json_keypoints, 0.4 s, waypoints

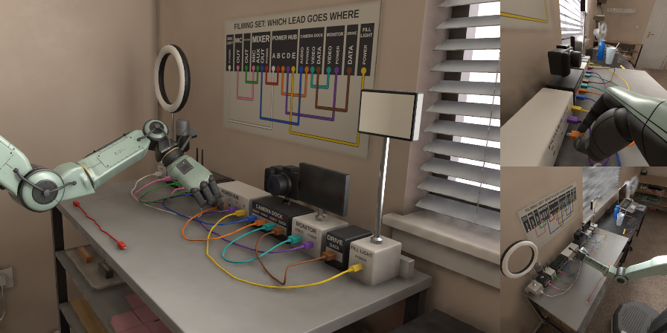R 786 93 844, 52 2 -85, 5 -100 0, 0, tips 20 43 148, 22 69 150, 8 54 76, -14 51 68. Base. Camera 332 -1006 1217, 44 87 -22, 89 -45 3
{"arm": {"points": [723.1, 89.8, 946.4, 785.5, 102.7, 844.2, 786.6, 82.6, 844.3], "thumb": [19.8, 42.6, 148.2], "index": [21.6, 69.4, 150.0], "middle": [8.1, 54.4, 76.1], "ring": [-13.8, 51.3, 67.5]}, "base": [0.0, 0.0, 0.000]}

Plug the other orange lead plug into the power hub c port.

{"arm": {"points": [724.2, 89.8, 946.5, 786.7, 102.9, 844.4, 787.7, 82.7, 844.4], "thumb": [20.8, 48.1, 146.6], "index": [22.5, 64.0, 148.1], "middle": [8.1, 53.4, 76.6], "ring": [-13.8, 51.3, 68.5]}, "base": [0.2, 0.0, 0.000]}
